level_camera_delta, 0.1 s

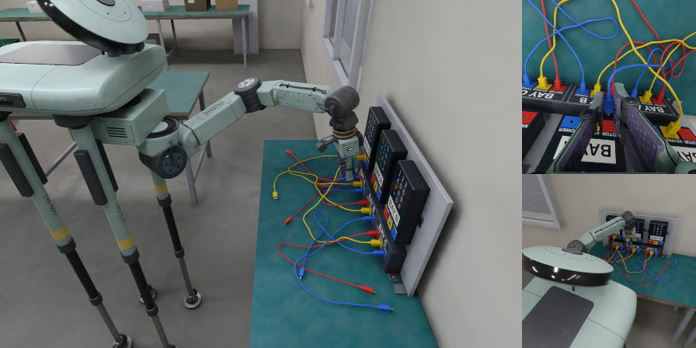R 259 603 814, 21 98 3, -11 0 99, 11. Base. Camera 777, -1 59 81, 100 2 0

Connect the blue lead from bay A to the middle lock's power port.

R516510452500516500489 B500500500
